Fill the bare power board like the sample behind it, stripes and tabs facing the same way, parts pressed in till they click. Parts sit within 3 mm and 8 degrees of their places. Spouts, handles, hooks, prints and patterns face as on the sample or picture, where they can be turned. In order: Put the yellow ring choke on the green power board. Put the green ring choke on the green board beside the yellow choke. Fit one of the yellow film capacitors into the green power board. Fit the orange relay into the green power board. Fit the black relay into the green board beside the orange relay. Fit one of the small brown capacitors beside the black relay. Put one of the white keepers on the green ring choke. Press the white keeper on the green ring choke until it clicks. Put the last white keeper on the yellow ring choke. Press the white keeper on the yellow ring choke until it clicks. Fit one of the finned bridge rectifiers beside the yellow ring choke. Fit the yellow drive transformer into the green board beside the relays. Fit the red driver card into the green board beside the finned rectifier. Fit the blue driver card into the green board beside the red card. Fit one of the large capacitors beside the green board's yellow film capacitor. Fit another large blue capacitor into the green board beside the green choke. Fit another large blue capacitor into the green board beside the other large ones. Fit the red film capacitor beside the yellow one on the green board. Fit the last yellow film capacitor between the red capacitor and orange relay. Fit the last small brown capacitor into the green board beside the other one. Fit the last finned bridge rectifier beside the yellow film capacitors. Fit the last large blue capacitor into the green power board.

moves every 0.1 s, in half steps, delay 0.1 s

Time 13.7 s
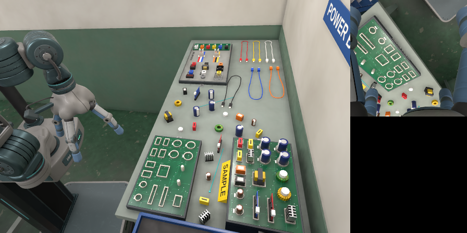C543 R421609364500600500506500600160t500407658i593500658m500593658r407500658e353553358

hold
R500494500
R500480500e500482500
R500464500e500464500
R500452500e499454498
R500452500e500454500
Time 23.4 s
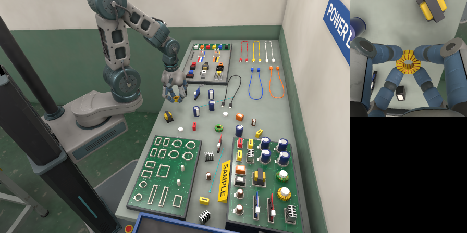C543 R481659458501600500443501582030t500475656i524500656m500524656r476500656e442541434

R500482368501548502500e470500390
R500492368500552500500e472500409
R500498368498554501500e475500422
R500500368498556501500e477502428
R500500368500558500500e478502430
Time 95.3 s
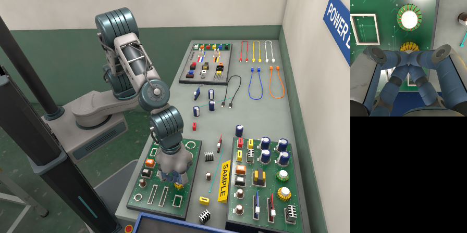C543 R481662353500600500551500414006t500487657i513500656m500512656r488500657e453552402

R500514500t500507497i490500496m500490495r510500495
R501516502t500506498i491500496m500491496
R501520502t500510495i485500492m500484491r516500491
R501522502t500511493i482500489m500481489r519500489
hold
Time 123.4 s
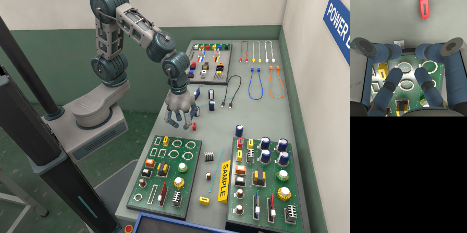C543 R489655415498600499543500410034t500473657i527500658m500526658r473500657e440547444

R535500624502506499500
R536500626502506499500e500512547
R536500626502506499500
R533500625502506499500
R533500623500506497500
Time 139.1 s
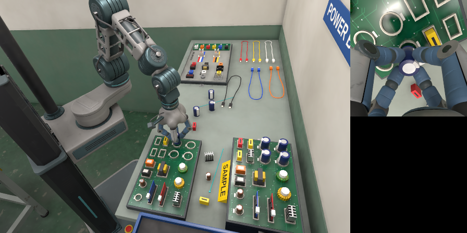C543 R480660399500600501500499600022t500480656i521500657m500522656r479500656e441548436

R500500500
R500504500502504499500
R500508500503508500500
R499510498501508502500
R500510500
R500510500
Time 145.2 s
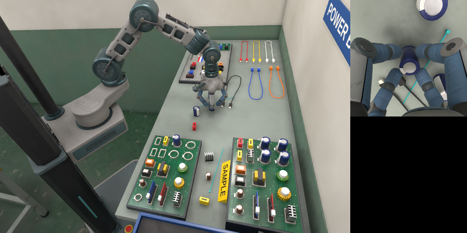C543 R523669454500600500511500599031t500476658i525500658m500525657r474500657e464562457

Rt500506497i491500496m500492496r507500497
Rt500517490i473500484m500474485r524500486
Rt500527483i460500471m500461473r538500474
Rt500529481i457500467m500457468r541500469
R500496500i457500467
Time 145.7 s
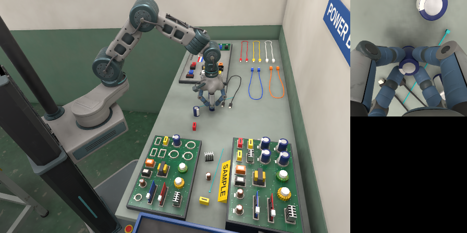C543 R523669454500600500511500599023t500480657i521500658m500522657r479500657e464562457

R497478497500504500500
R494460489500510500500
R485454466500528500500
R476458442500550500500
R473472432501564502500
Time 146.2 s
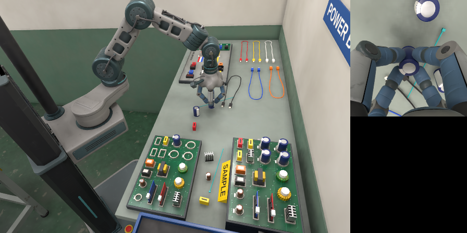C543 R521663451500600500520500598022t500480656i520500658m500522657r479500656e460558456

R472486435501568502500
R475494441500568500500
R476498442500570500500
R476498445500570500500e489500480
R477500447500568500500e486502483
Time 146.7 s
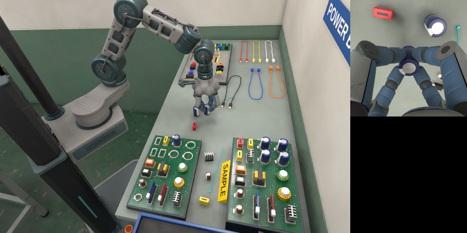C543 R514659435501600500574499568022t500480656i520500658m500522657r479500656e455554449

R478500451500568500500
R479500450500570500500
R479500450500570500500
R479500452500568500500
R479498452500568500500
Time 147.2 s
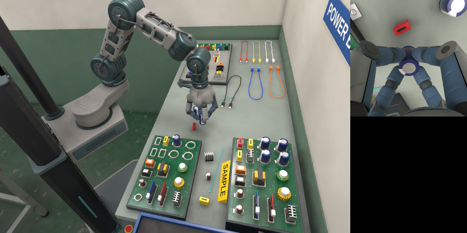C543 R508659421501600500600499509022t500480656i520500658m500522657r479500656e452554444

R479500450500570500500
R478500451500570500500
R478500451500570500500
R479500450500568500500
R477500447500568500500
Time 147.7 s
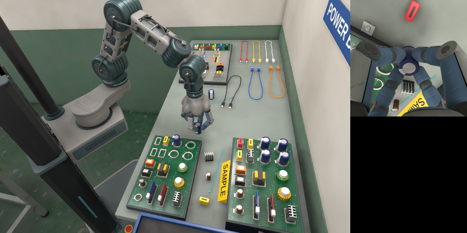C543 R502659407501600500582499442022t500480656i520500658m500522657r479500656e450553438

R476500445500570500500
R476500442500570500500
R476500442500566500500
R476498442498560501500
R478500448498552501500
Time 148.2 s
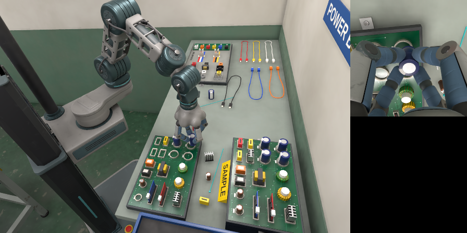C543 R495659391501600499532499405022t500480656i520500658m500522657r479500656e450553430

R480502454500542500500t500527483i457501466m500457467r540501470
R485506466500530500500
R489508478500518500500
R494508489499508498500
R499502496
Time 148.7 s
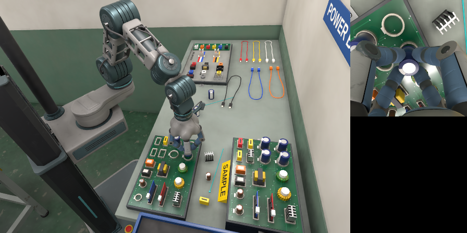C543 R491660382500600499503499400022t500480656i520500657m500522657r479500657e450553426

R500500500500500500500
hold
hold
R501504502500504500500
R503510503500508500500
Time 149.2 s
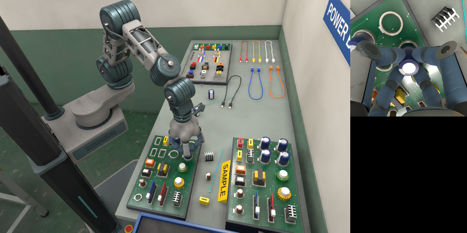C543 R491660382500600499502499400022t500480656i520500657m500522657r479500657e450554425

R503512503
R500512503500502500500
R498514501i457501466r540501470
R500514500i457501466r540501470e500514497
R500514500i457501466r540501470e498510501
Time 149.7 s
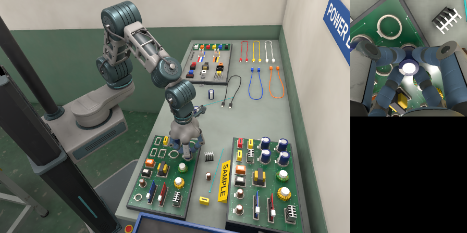C543 R491663382500600499498499400022t500480656i520500657m500522657r479500656e451555425

R500518500i457501466r540501470
R500522500i457501466r540501470
R501524502t500528482i458500467m500458469r541500470
R501526502
R501524502
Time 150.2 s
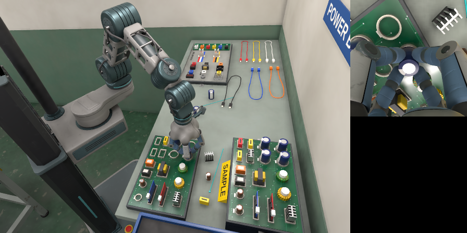C543 R491664382501600498498498400022t500480656i520500657m500522657r479500656e451556425

R501518502
R501512502
R501506502
R501502502
hold
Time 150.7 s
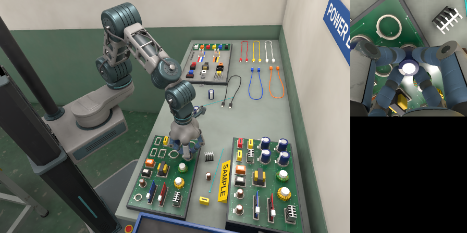C543 R491664382500600499498499400022t500480656i520500657m500522657r479500656e451556425

R501502502
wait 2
R500500500t500515492i476500486m500476487r523500487
Rt500501500i499500500m500501500r499500500
R500498500t500498500i502500500m500502500r498500500
R500494500t500496500i504500500m500504500r496500500
R500476500t500493500i508500500m500506500r494500500
R502456506t500492500i508500499m500506500r493500500
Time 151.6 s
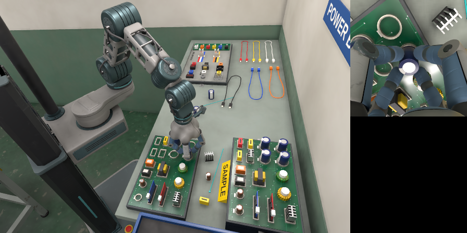C543 R491661382500600499498499400032t500475657i525500658m500526657r474500657e450555426

R512446534500494500500t500495500i505500499m500503500r496500500
R525446568500486500500t500498501i502500500m500501500
R533466600500478500500
R540488618501474502500
R544498627501468502500r500500501
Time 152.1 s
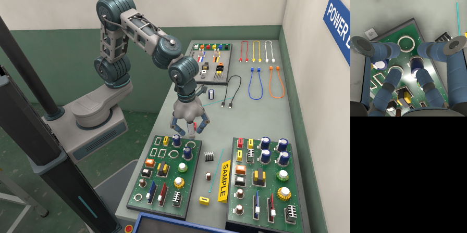C543 R497651398501600499510499400041t500470658i530500657m500530657r470500657e446550435

R544500627500464500500
R544500627500464500500
R544500627503462500500
R544502627503462500500
R543500625502462499500
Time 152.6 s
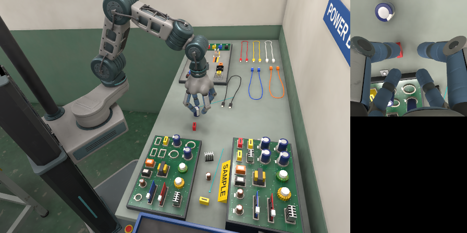C543 R509651432500600499542499409040t500470658i530500658m500530657r470500658e448551449

R543500625502464499500
R545502624502466499500
R542504618500470500500e529526548
R539510610500474500500e531530547
R530524590502480499500e530532537
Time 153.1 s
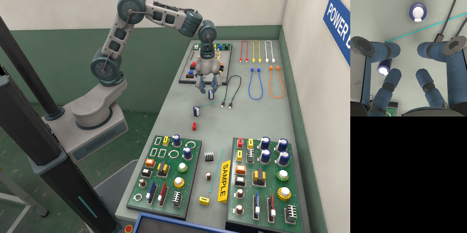C543 R521652468500600499569500428040t500470658i530500658m500530657r470500658e456557464

R524536563502486499500
R512538534
R506532513
R501520502
hold
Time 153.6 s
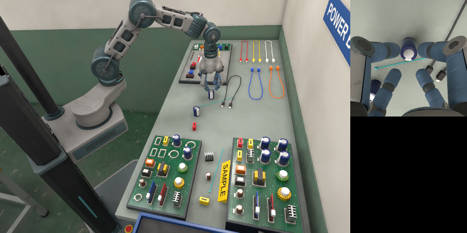C543 R525660477500600500573500432040t500470658i530500658m500530657r470500658e460562468

hold
hold
R500522500500508500500
R500542500500514500500
R498544501500510500500
R500532500
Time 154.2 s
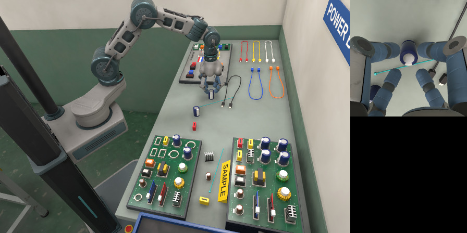C543 R525665477500600500570500428040t500470658i530500658m500530657r470500658e462564469

R500518500
hold
hold
hold
Rt500512500i488500500m500489500r512500500
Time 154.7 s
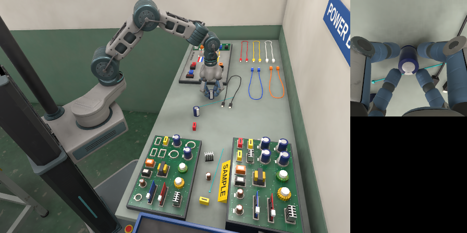C543 R525669477500600500569500427040t500470658i530500658m500530657r470500658e464566469

hold
Rt500503499i497500499m500497500r503500499
Rt500508495i487500493m500486493r514500492
Rt500518489i474500484m500473484r528500483
Rt500521488i469500481m500468480r532500480
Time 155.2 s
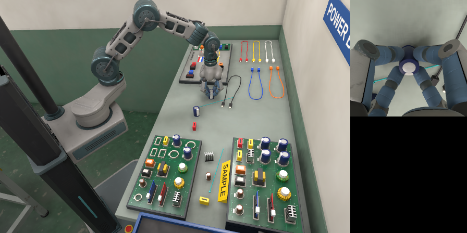C543 R525669477500600500569500428025t500479657i522500657m500522657r478500657e463566469

R499488498t500520489i470500482m500469481r531500481
R497468497500502500500
R492450478500512500500t500519490
R481438446501526502500
R470444413501542502500
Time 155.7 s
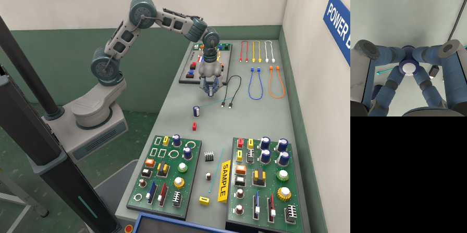C543 R523662474501600500564500423023t500480656i521500656m500522656r479500656e461563468

R463464396500556500500t500522488i467500479m500466478r534500478
R461482395500566500500t500525486i464500475m500462474r538500474
R462494397498570501500t500527483i460500471m500459469r541500469
R463498401498570501500
R467500406498568501500
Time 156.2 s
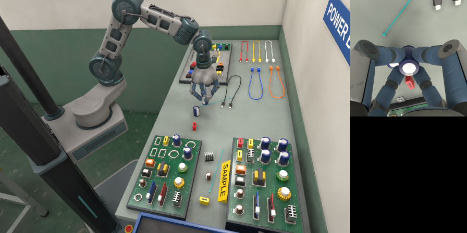C543 R513655447500600500514500401022t500480656i521500656m500521656r479500656e452554457

R468500407498568501500r541500470
R467500406498568501500
R465500404498570501500
R464500403500570500500e492504462
R466500401500566500500
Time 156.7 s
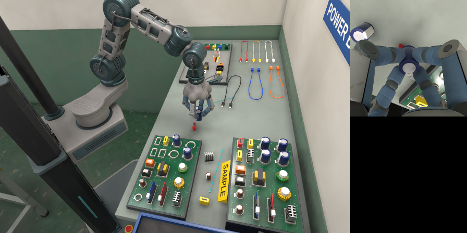C543 R504655422500600500451499413022t500480656i521500656m500521656r479500656e448552447

R462500400498562501500
R467504406498554501500
R471512420500542500500
R477520444500526500500
R487526469498512501500t500522488i466500478m500464476r535500477
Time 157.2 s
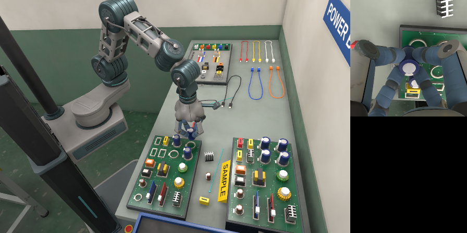C543 R495657398499600500416500446022t500480656i521500656m500521656r479500656e447552436

R497522490498504501500t500518491i471500483m500469481r530500482
R502510499
R500502500
hold
hold
R501504502
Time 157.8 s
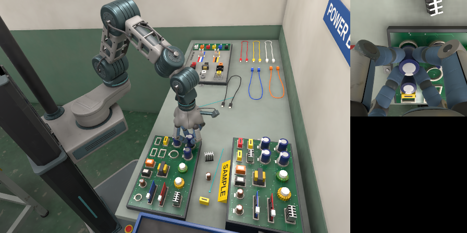C543 R494660395499600500414499449023t500480656i521500656m500522656r479500657e449554433

R501510502
R500514500
R500514500
R502512499
R500512500
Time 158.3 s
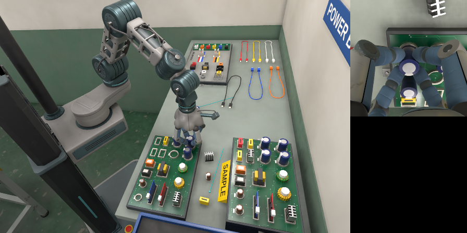C543 R494663395499600500414499449023t500480656i521500656m500522656r479500657e450555432

R500514500
R500518500t500521488i467500479m500465476r534500477
R500522500t500524486i464500475m500462472r538500473
R500524500t500528483i460500470m500459470r541500469
R500524500
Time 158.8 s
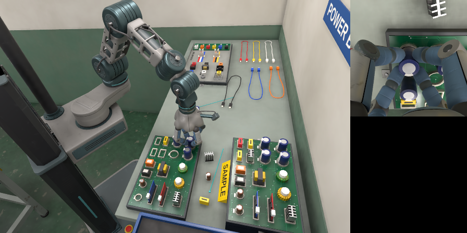C543 R494664395499600499414499449022t500480656i521500656m500521656r479500656e451555432

Rt500527483
R500518500
R500512500
R500506500
R500500500
hold
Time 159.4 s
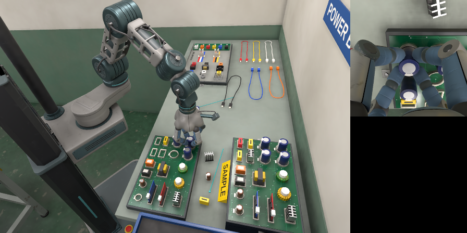C543 R494664395499600499414499449022t500480656i521500656m500521656r479500656e451555432

R500500500
Rt500523487i466500477m500465477r535500476
Rt500519490i471500482m500470482r530500481
Rt500515493i477500488m500477488r524500487
Rt500505497i492500496m500492496r509500496
R500498500t500499500i501500500m500501500r499500500
Rt500497500i503500500m500503500r497500500
R500494500t500496500i504500500m500504500r496500500
R500478500t500493500i507500500m500506500r493500500
R501458502500496500500t500494501
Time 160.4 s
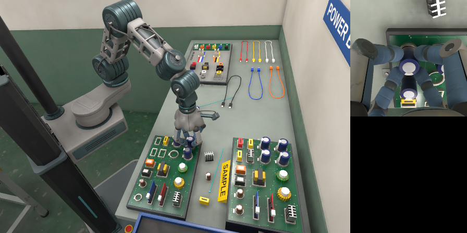C543 R494663395499600499414499449030t500476656i524500656m500525657r476500657e450555432

R506436513500484500500i504500501
R512428527500470500500t500498501m500502501
R516446536500454500500
R519472539500442500500
R519490536503440500500
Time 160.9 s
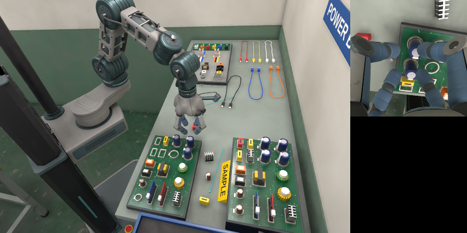C543 R496649400499600499427499432041t500470657i530500657m500530657r470500657e445550438

R516498536503444500500
R515500531502452499500
R513500528500460500500
R509500521500472500500
R508502516500482500500
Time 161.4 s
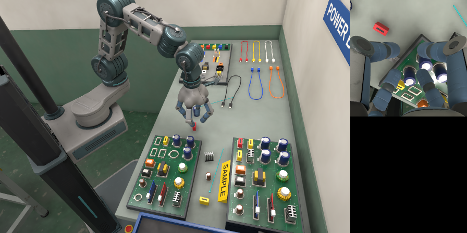C543 R501647409500600500467500406042t500470657i530500657m500531658r470500657e446549442

hold
R503500503500498500500
hold
hold
B499500501
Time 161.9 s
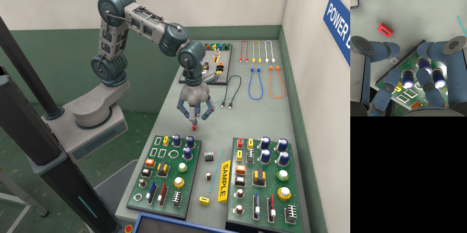C543 R502647411500600500475500403042t500470657i530500657m500531658r470500657e446550443

B492500510
B481500523
R494498499 B475499531
B481500524
R501500502
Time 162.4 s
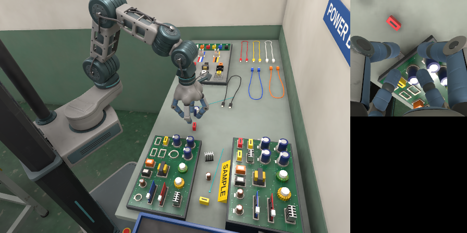C543 R495647414500600500482500402042t500470657i530500657m500531658r470500657e439549442

hold
R503502500
hold
hold
hold
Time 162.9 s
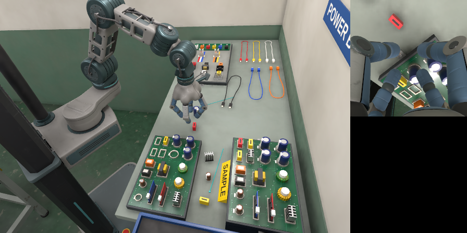C543 R495647414500600500482500402042t500470657i530500657m500531658r470500657e437549442

hold
R506500516
R512502534500498500500
R517514549500496500500
R518530553500494500500
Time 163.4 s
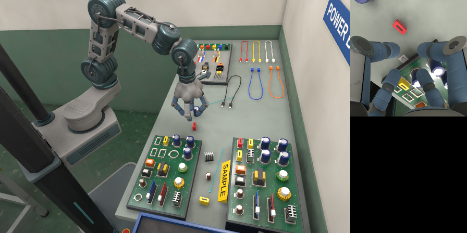C543 R497648418500600500483500402042t500470657i530500657m500531658r470500657e438550443

R512544537
R507552518
R502544506502500499500
R501530502
R500514500
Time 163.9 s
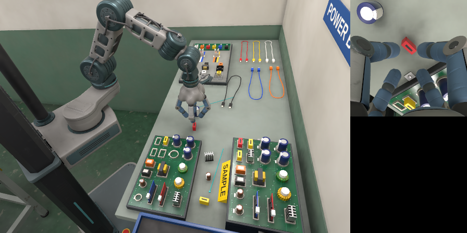C543 R500659425500600500485500401042t500470657i530500657m500531658r470500657e443553444

hold
hold
R499520498500502500500
R500538500
R500548500500502500500
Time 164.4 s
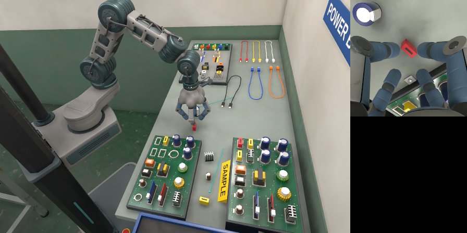C543 R499663425500600500484500401042t500470657i530500657m500531658r470500657e444554444

R500548500
R500538500
R500526500
R500514500
hold
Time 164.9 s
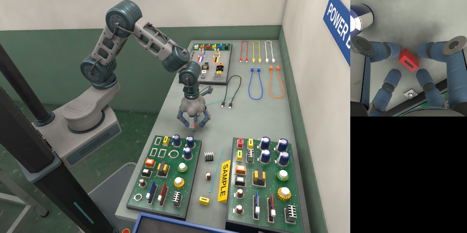C543 R499673425500600500484500401042t500470657i530500657m500531658r470500657e449559442

hold
hold
Rt500512500i488500500m500487500r511500501
hold
Rt500513500i488500500m500487500r512500500
Rt500502499m500497498
